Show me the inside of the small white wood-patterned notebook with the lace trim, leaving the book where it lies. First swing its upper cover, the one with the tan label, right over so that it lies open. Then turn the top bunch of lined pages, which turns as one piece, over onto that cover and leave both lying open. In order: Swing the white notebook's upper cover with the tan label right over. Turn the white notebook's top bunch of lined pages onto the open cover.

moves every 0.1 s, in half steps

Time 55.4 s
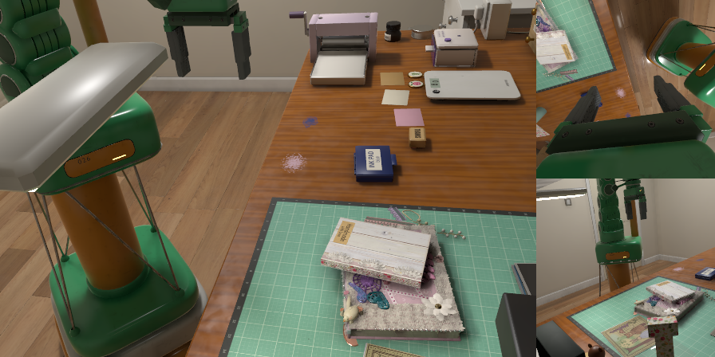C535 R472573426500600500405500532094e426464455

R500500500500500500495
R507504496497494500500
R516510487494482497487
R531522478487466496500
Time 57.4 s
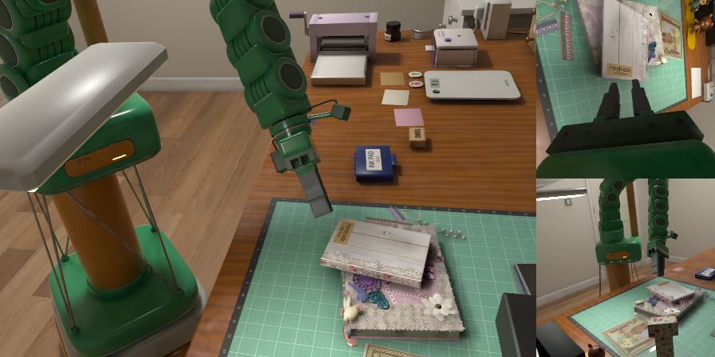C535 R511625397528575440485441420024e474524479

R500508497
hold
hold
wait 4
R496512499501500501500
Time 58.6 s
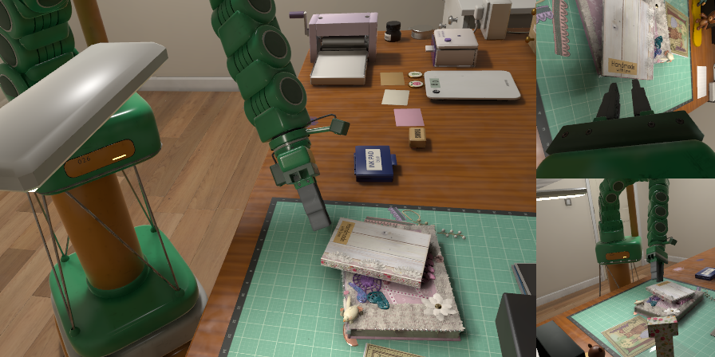C535 R510631396527575440485442420024e475531479

R510506496
R510500496
R509500497
R506500500
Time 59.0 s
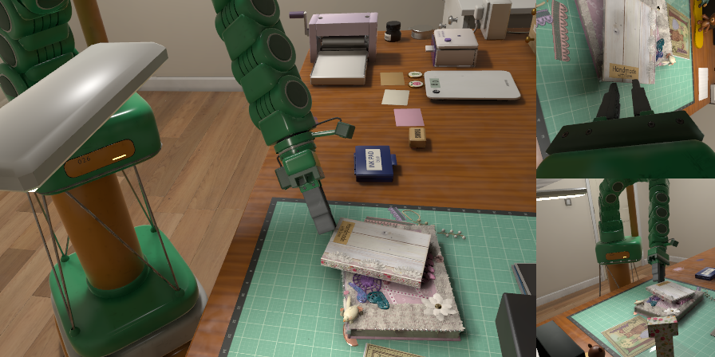C535 R512632395527575440485442420024e476531477

R503498500
R500494500
R500492500
R500488500
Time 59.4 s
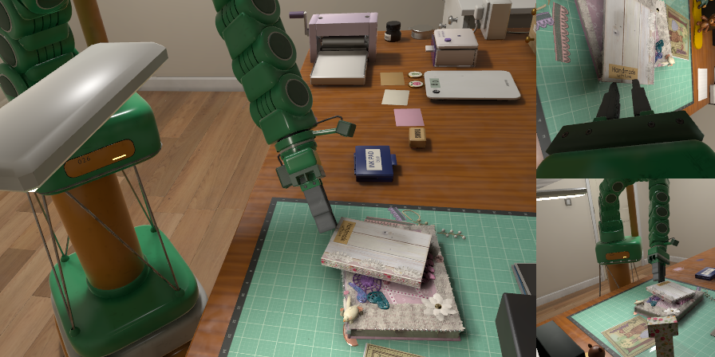C535 R512631395527575440485442420024e476530477

R500484500
R501480499
R503476500
R503472497
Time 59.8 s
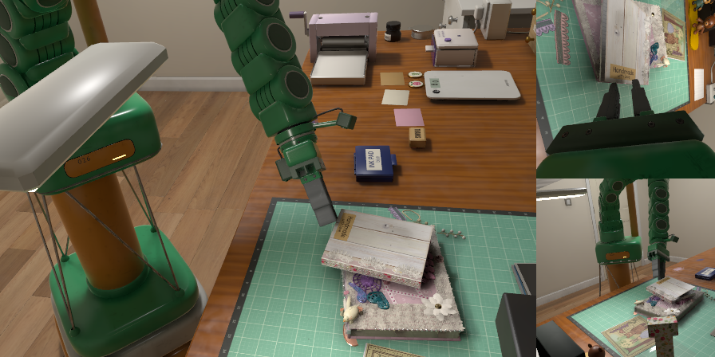C535 R512627395527575440485442420024e476526476

R501468496
R502470493
R502474493
R500486494
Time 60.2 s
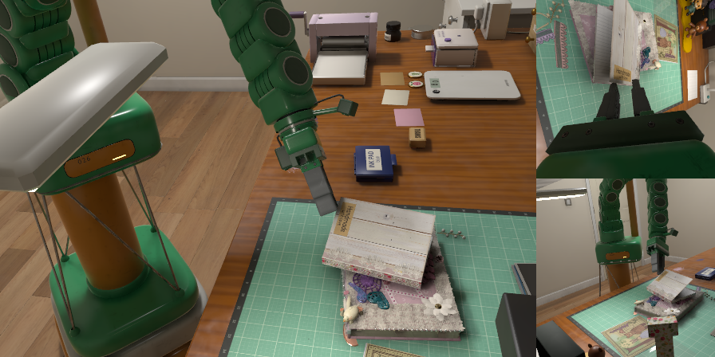C535 R513621394527575440485442420024e474519473

hold
R500500500
hold
hold
hold
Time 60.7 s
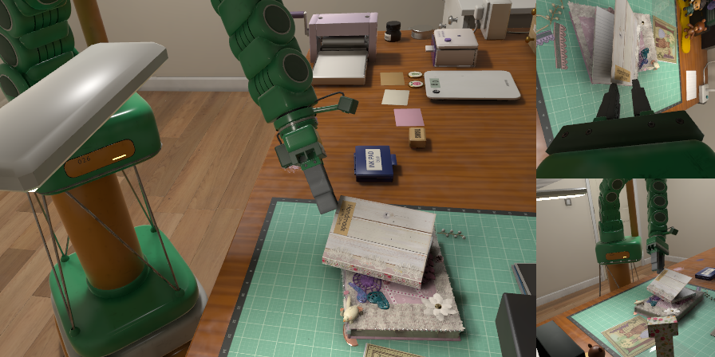C535 R513620394527575440485442420024e474518473

R502488493502508493500
R502474484503514486500
R496466470505516479500
R489464457509518472506
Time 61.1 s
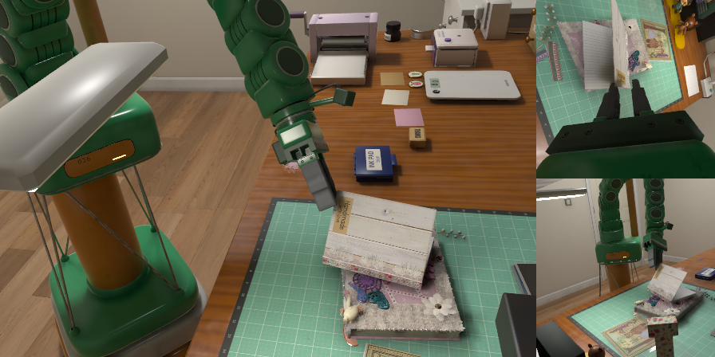C535 R513616390529574439472446421024e472516471

R482472450512522466500
R477482447516528462510
R482498453517530461500e485520473
R488510462517532461511
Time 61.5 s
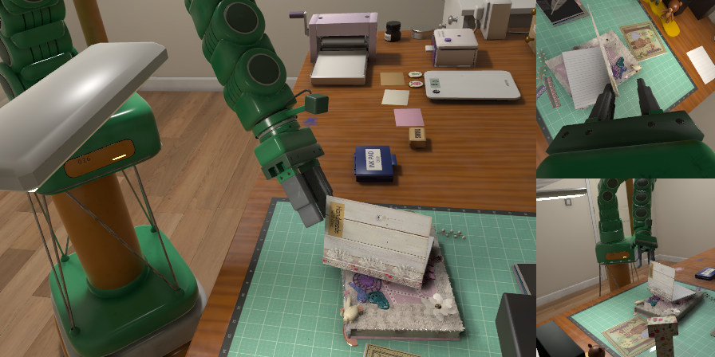C535 R509612378538571441441470425047e468516464

R496520467517534461500
R505524470517536461510
R505526470517536463500
R502528467519536465506
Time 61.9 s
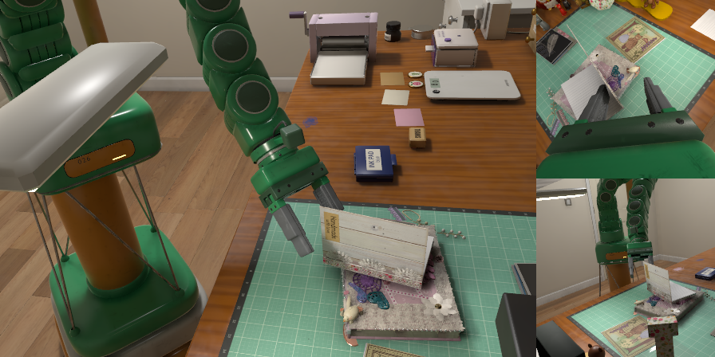C535 R509618371542568439417501444068e469524459

R500532469519536465500
R496536470519534468500
R495536477517528472500
R492532486513522479500
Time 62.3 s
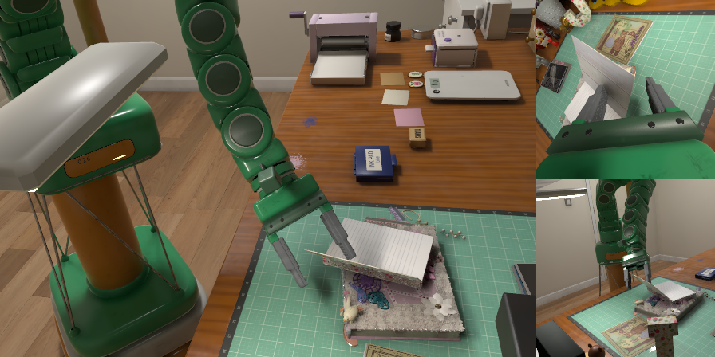C535 R508626365542566438410527467068e469531452

R487524496507512487500
R483514503503504494503
R484508507501502499500
R487504507
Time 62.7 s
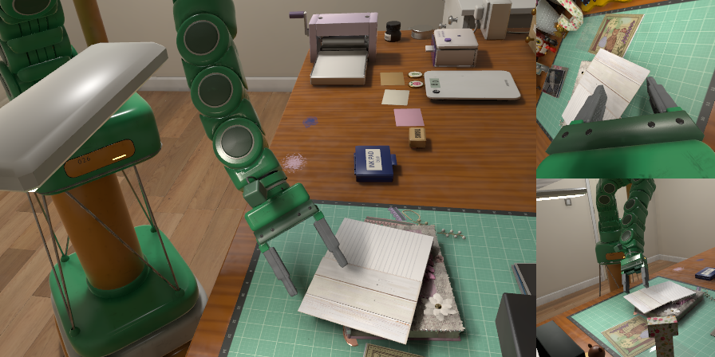C535 R505629365543566438410532472071e469534452

R491502506
hold
hold
R499500499
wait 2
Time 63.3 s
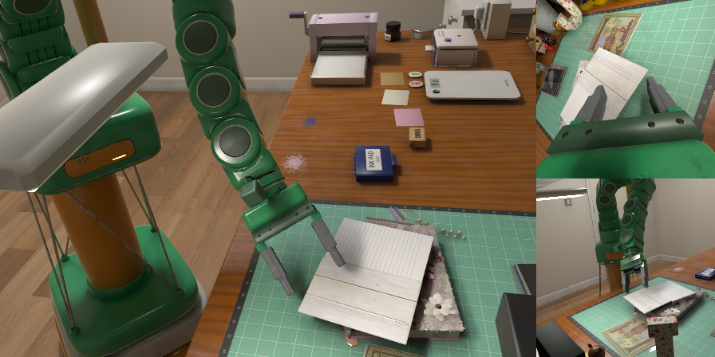C535 R504629366543566438410532471071e469534452

R499486504497498506494
R501472513493494513485
R510466527484486527500
R521464541475480538475e513488574
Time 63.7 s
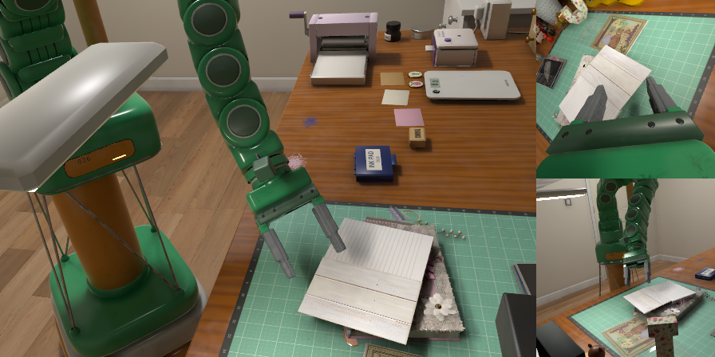C535 R506623370538566435409515462063e470531459

R532468550474478545500
R537476556475478546481
R542482557475478549500
R540490556478478552490
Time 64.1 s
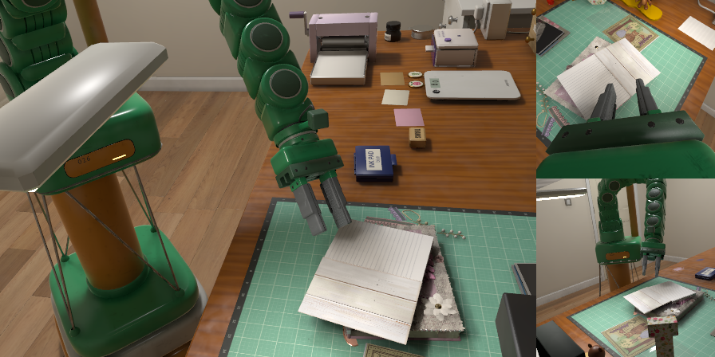C535 R513618382525565428419474448030e473531475

R542496557482478551500e529490536
R543500556482478551500e536486523
R543504553484478552497
R543510550485480551500
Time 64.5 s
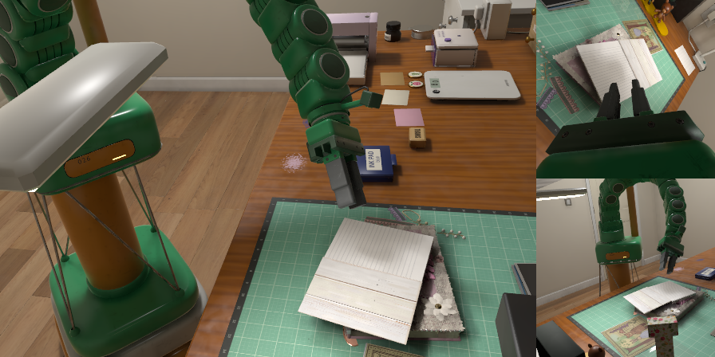C535 R523619394512563423446439442024e481529481

R538520544488482551500
R535526539489484547500
R524530524495490530500
R515524510498496510500
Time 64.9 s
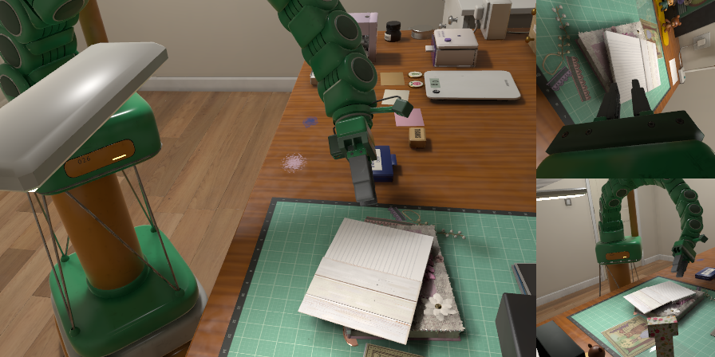C535 R529624401503560420471424442024e489533482

R506516503500498503500
hold
hold
R500500500
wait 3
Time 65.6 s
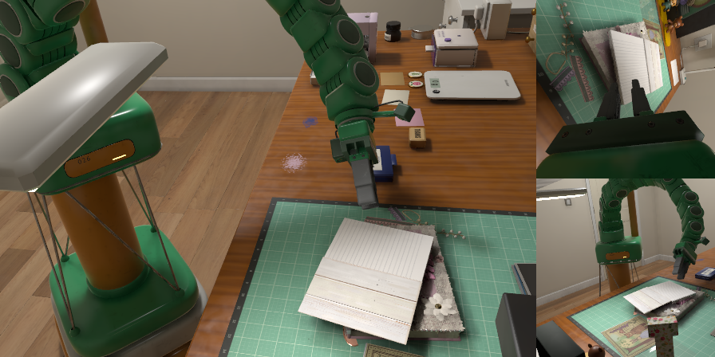C535 R530626401503560420472424442024e490535481

R497506494
R497514489501500499500
R497518489
R497516491
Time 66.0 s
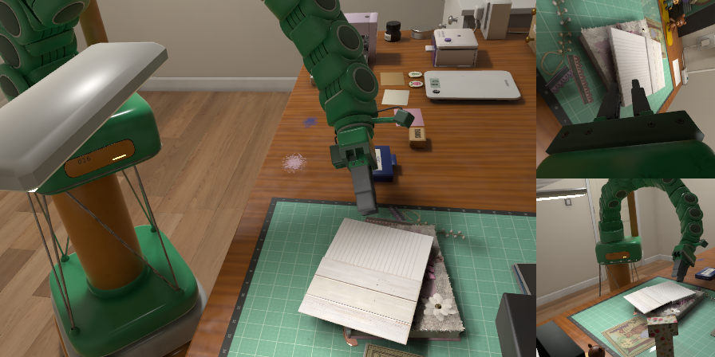C535 R529629400503561420471424441024e490537480

R496510493
R496504493
R497500494
R497498494
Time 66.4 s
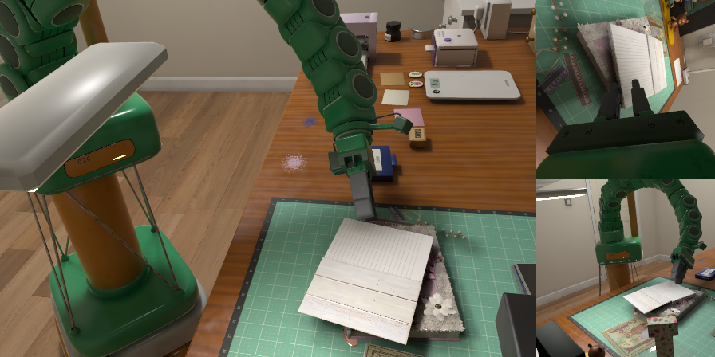C535 R528630398503561421471424441024e490538478

R499496496
R500496497
R500496497
hold
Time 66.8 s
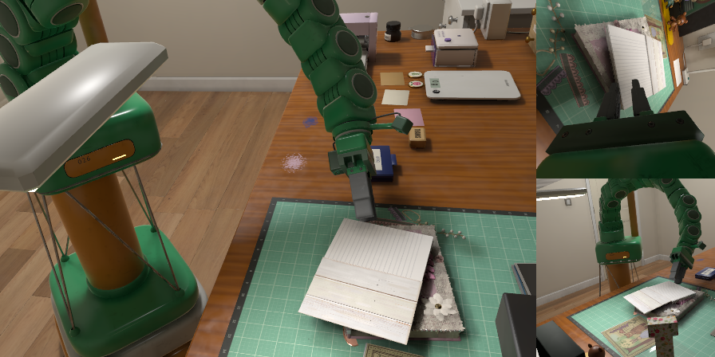C535 R528630397503561421471424441024e490538478

R499496499
R499494499
R499492499
R499490499
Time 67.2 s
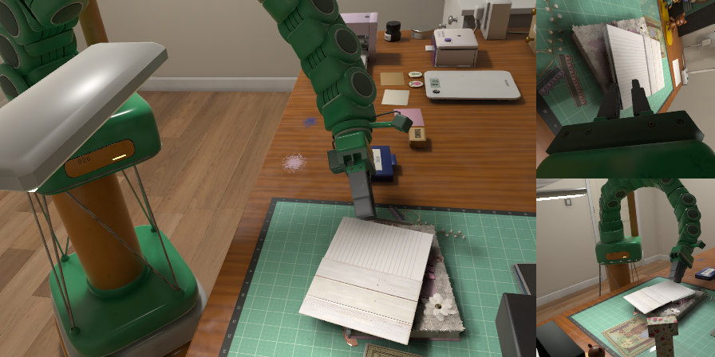C535 R528628397503561421471424441024e490537478

R499486499
R499480499
R500472497
R497466494
